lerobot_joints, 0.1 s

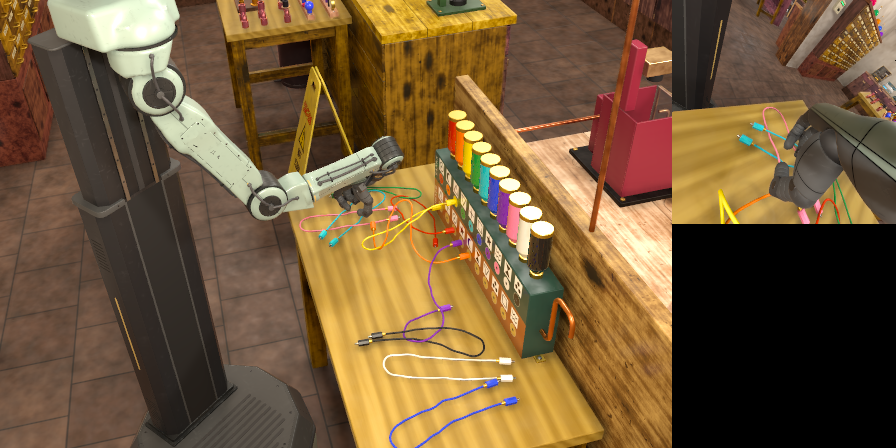R joints -63 23 75 34 -108 -105, 210 477 91, 5 3 -100, -100 7 -5, 13, tips 22 34 129, 24 79 131, 8 52 89, -13 48 80. Torso joints 738. Base. Camera 1251 -811 1331, -52 60 -61, 78 62 -6
{"j1.pos": -63.2, "j2.pos": 23.3, "j3.pos": 75.1, "j4.pos": 34.0, "j5.pos": -108.2, "j6.pos": -105.3, "grip.pos": 11, "thumb_x.pos": 22.1, "thumb_y.pos": 33.5, "thumb_z.pos": 128.8, "index_x.pos": 23.5, "index_y.pos": 79.2, "index_z.pos": 130.6, "middle_x.pos": 8.3, "middle_y.pos": 52.0, "middle_z.pos": 89.1, "ring_x.pos": -13.3, "ring_y.pos": 48.4, "ring_z.pos": 79.7, "t1.pos": 737.9, "forward.pos": 0.0, "left.pos": 0.0, "turn_left.pos": 0.0}

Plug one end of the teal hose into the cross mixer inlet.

{"j1.pos": -67.5, "j2.pos": 25.5, "j3.pos": 67.5, "j4.pos": 31.8, "j5.pos": -111.2, "j6.pos": -105.1, "grip.pos": 11, "thumb_x.pos": 22.2, "thumb_y.pos": 33.5, "thumb_z.pos": 129.2, "index_x.pos": 23.5, "index_y.pos": 79.3, "index_z.pos": 130.6, "middle_x.pos": 8.3, "middle_y.pos": 52.0, "middle_z.pos": 89.2, "ring_x.pos": -13.3, "ring_y.pos": 48.4, "ring_z.pos": 79.8, "t1.pos": 737.9, "forward.pos": 0.0, "left.pos": 0.0, "turn_left.pos": 0.0}
